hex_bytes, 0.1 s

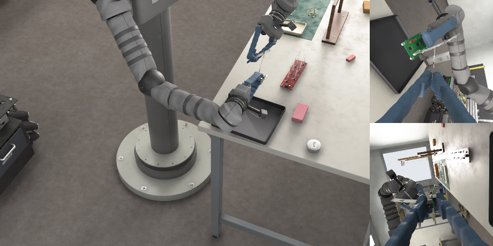R 214 1260 1392, 49 10 86, -5 99 -9, 11. L 202 1240 1485, -53 41 -74, -65 -76 4, 0. Camera 2217, -3 73 68, 100 4 0

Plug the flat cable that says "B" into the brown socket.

7F87FE8058047F6807FFF86C7CE7C782881196FFF9
